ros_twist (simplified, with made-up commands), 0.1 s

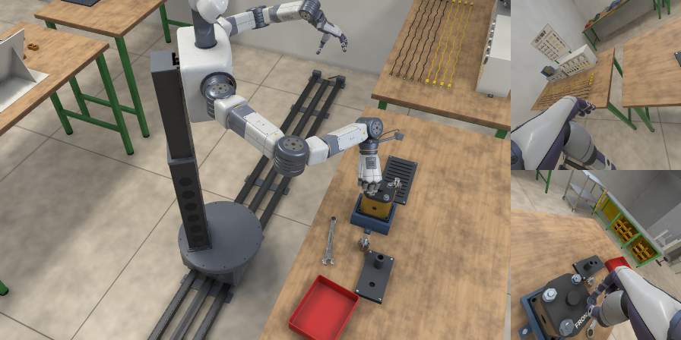R 535 -497 182, 0 0 -100, -15 -99 0, 4, tips 16 33 124, 15 60 126, 6 44 69, -9 40 61, -21 39 55. L 590 205 297, 0 0 -100, -100 0 0, 96, tips 15 12 123, 21 -106 124, 4 -106 125, -13 -107 122, -28 -104 102. Base. Camera 10 -1438 1372, 9 68 -73, 99 -17 -3

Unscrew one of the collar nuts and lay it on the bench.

right_twist: {linear: {x: 0.000, y: 0.000, z: 0.000}, angular: {x: -0.01, y: 0.01, z: 2.17}}
right_gripper: {position: 0.000}
right_thumb: {thumb_x: 0.000, thumb_y: 0.000, thumb_z: 0.000}
right_index: {index_x: 0.000, index_y: 0.000, index_z: 0.000}
right_middle: {middle_x: 0.000, middle_y: 0.000, middle_z: 0.000}
right_ring: {ring_x: 0.000, ring_y: 0.000, ring_z: 0.000}
right_little: {little_x: 0.000, little_y: 0.000, little_z: 0.000}
left_twist: {linear: {x: 0.000, y: 0.000, z: 0.000}, angular: {x: 0.00, y: 0.00, z: 0.00}}
left_gripper: {position: 0.096}
left_thumb: {thumb_x: 0.000, thumb_y: 0.000, thumb_z: 0.000}
left_index: {index_x: 0.000, index_y: 0.000, index_z: 0.000}
left_middle: {middle_x: 0.000, middle_y: 0.000, middle_z: 0.000}
left_ring: {ring_x: 0.000, ring_y: 0.000, ring_z: 0.000}
left_little: {little_x: 0.000, little_y: 0.000, little_z: 0.000}
cmd_vel: {linear: {x: 0.000, y: 0.000}, angular: {z: 0.00}}
